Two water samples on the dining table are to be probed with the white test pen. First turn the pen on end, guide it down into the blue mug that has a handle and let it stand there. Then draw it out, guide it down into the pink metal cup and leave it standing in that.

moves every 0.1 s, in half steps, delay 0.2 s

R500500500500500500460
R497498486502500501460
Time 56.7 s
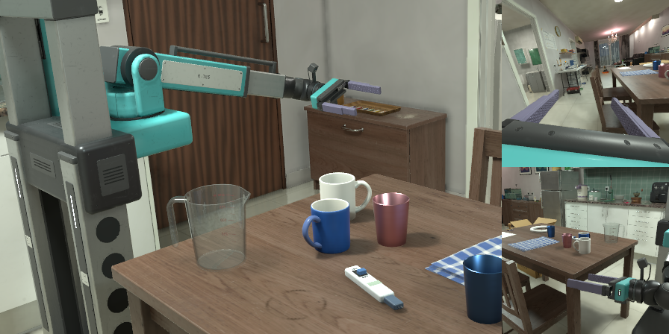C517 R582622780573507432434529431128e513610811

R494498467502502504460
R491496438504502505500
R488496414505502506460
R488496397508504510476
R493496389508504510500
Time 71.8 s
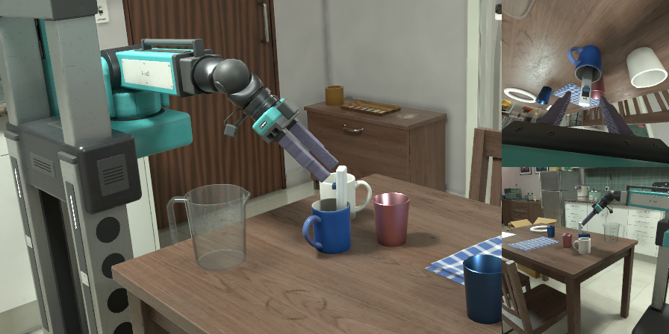C517 R532613586566572478531500595070e472564622

hold
R507506497
R516514494
R524522492
R527526492
R523524491
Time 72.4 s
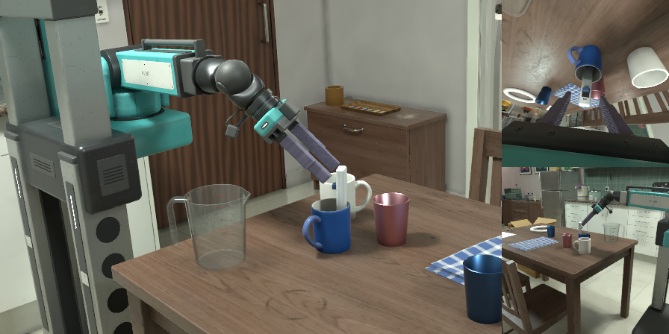C517 R533615586566572478531500595070e474566622

R519520493
R515514496
R511510498
R506506499
hold
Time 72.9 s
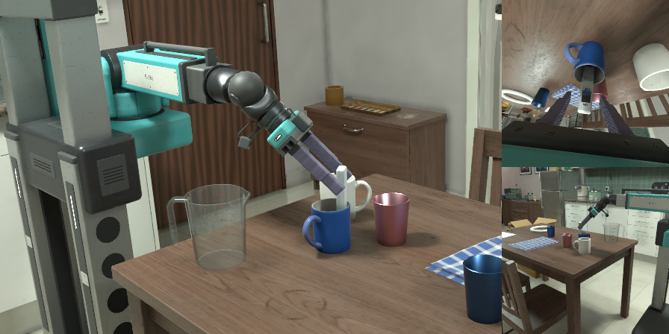C517 R539621583566572478531500595070e479571619

hold
R500500500500500500460
R500500500500500500460
R500500500500500500460
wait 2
R500500500500500500460
R500500500500500500470
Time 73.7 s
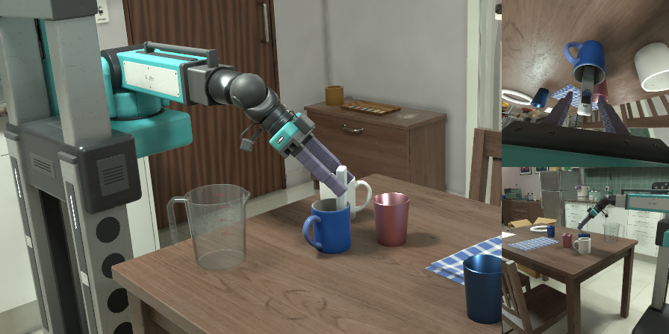C517 R540621583566572478531500595040e479571619

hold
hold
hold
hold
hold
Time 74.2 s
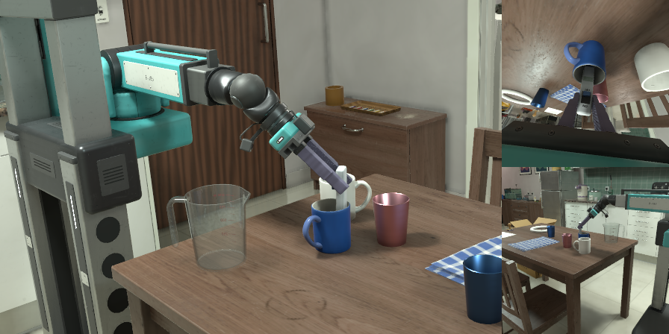C517 R540621583566572478531500595029e479571619

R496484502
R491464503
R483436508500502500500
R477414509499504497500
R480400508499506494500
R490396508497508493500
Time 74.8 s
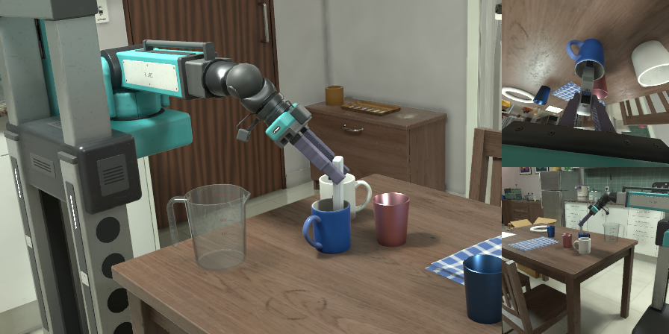C517 R537612584566572478532500595030e476561621

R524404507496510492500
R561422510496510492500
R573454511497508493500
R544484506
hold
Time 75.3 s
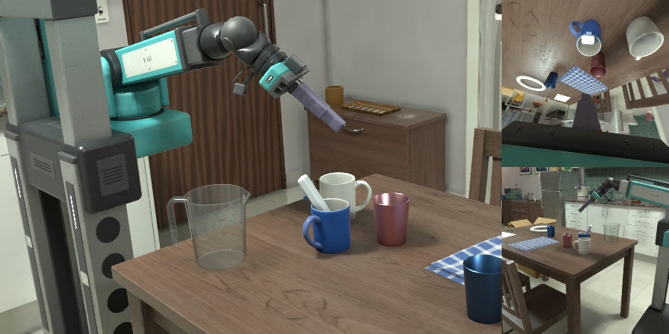C517 R543588587568567470539501592000e482546627

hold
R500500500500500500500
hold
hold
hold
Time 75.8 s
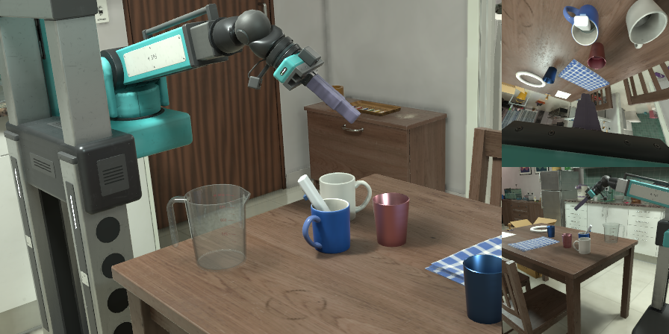C517 R546587587568566469541500591000e484546628

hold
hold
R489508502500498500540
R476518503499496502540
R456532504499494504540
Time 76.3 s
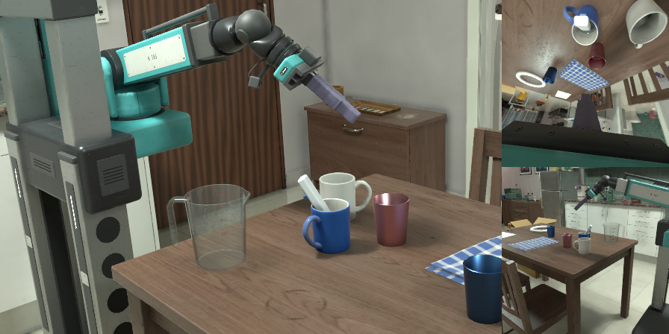C517 R546587587568566470540500591000e483546628

R441544506499490504540
R429554505498488506540
R429560505500488507536
R442556504500490507500
R457552502499492504500
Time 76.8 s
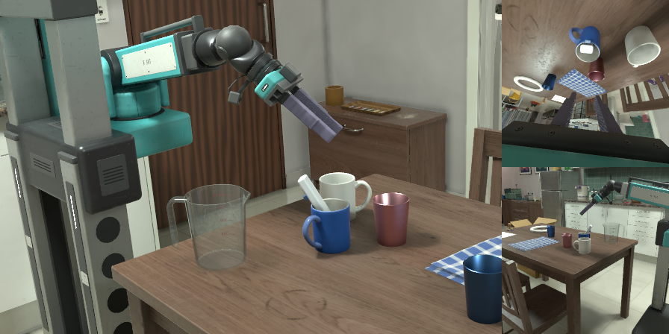C517 R532598588568569474533503594063e469555627

R474540502499494504500
R487528501
R497512501501498503500
R500504500
R500500500
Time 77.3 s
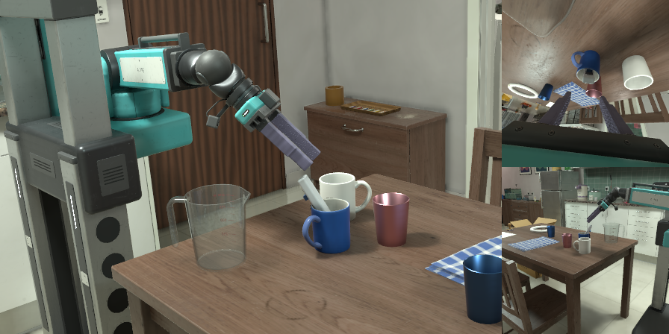C517 R523609589567571478527504596070e464562626

hold
R500502500
R500514500
R500530500
R500546500501502498500
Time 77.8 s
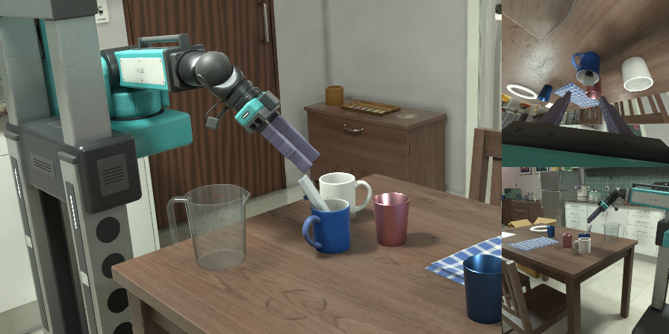C517 R523610589567571479527504596070e464562625

R500556500
R501554498502502501500
R501542498502502501500
R500530500
R499520502500502500500
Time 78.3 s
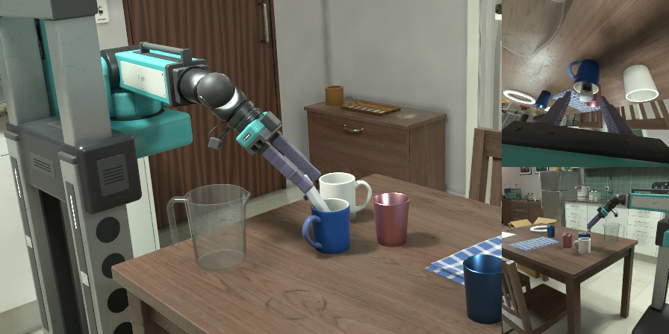C517 R523622589567571478528503596070e465573625

R500510500
R500504500
hold
hold
R500500500500500500460
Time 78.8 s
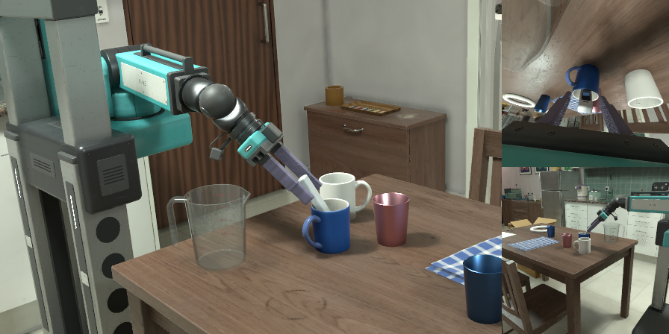C517 R523626589567571478529503596070e464575626

R500500500500500500460
R500500500500500500460
hold
R502500501500500500460
R502500501500500500466
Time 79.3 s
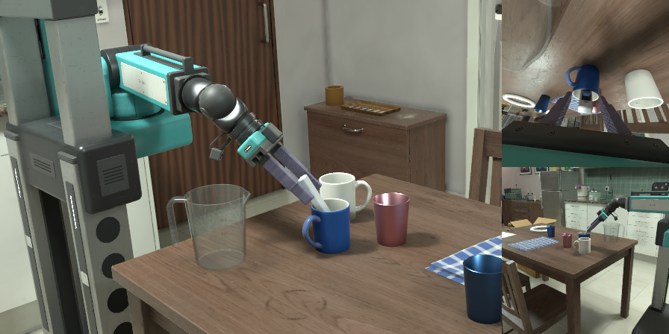C517 R523626588567571478529503596045e464575626

R500500500
hold
hold
hold
hold
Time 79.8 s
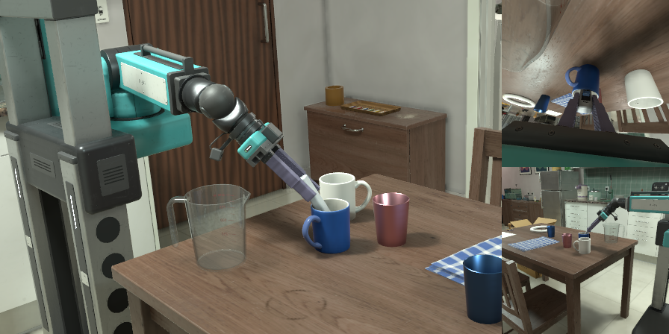C517 R523626589567571478529503596029e464575626

hold
R497486501
R493468500501500503500
R489446502502502504500
R488426504504504508500
